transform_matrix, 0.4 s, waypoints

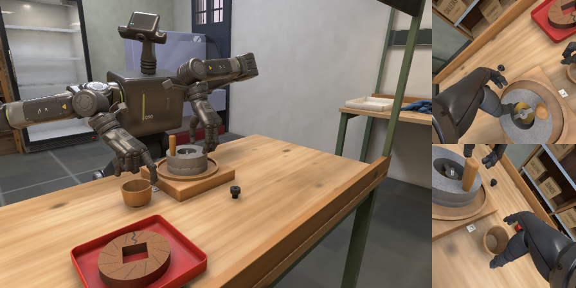R 428 -281 81, 0 0 -100, 89 46 0, 96, tips 15 -11 123, 24 105 125, 6 106 126, -10 41 66, -21 39 60. L 466 -78 136, -25 -2 -97, -97 -4 25, 47, tips 15 -16 124, 24 -78 126, 6 -78 126, -10 -40 65, -21 -39 58. Base. Camera 1059 -586 394, -68 66 -31, 70 72 1
right matrix: -0.457 0.890 -0.003 0.428 0.890 0.457 0.000 -0.281 0.001 -0.002 -1.000 0.081; gripper: 0.096; thumb: 0.015 -0.011 0.123; index: 0.024 0.105 0.125; middle: 0.006 0.106 0.126; ring: -0.010 0.041 0.066; little: -0.021 0.039 0.060
left matrix: 0.049 -0.966 -0.253 0.466 -0.999 -0.044 -0.024 -0.078 0.012 0.253 -0.967 0.136; gripper: 0.047; thumb: 0.015 -0.016 0.124; index: 0.024 -0.078 0.126; middle: 0.006 -0.078 0.126; ring: -0.010 -0.040 0.065; little: -0.021 -0.039 0.058
base: 0.000 0.000 0.000

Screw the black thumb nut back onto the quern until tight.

right matrix: -0.457 0.890 -0.003 0.429 0.890 0.457 0.000 -0.281 0.001 -0.003 -1.000 0.081; thumb: 0.015 -0.012 0.124
left matrix: 0.279 -0.948 -0.155 0.520 -0.960 -0.278 -0.030 -0.071 -0.015 0.157 -0.987 0.124; gripper: 0.039; thumb: 0.015 -0.022 0.124; index: 0.023 -0.074 0.125; middle: 0.006 -0.073 0.125; ring: -0.010 -0.040 0.066; little: -0.021 -0.039 0.059
